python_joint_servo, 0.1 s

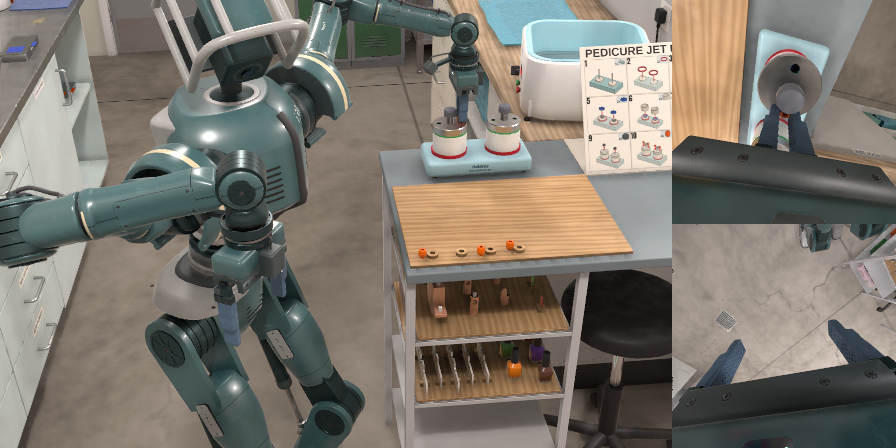R joints 14 111 10 120 -59 100 -148, 298 -379 290, 0 0 -100, 0 100 0, 110. L joints 49 118 -66 95 107 -76 11, 226 631 139, 1 0 -100, -52 85 0, 13. Torso joints 426. Base. Camera 873 -1181 1040, -41 74 -53, 89 46 -4
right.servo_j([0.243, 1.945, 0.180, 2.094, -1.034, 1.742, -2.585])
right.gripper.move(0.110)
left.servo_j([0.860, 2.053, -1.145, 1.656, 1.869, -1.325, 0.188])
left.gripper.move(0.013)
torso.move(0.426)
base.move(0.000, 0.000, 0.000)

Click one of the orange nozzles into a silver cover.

right.servo_j([0.217, 1.967, 0.203, 2.090, -1.019, 1.731, -2.582])
left.servo_j([0.855, 2.026, -1.188, 1.643, 1.864, -1.290, 0.180])
left.gripper.move(0.000)
torso.move(0.424)
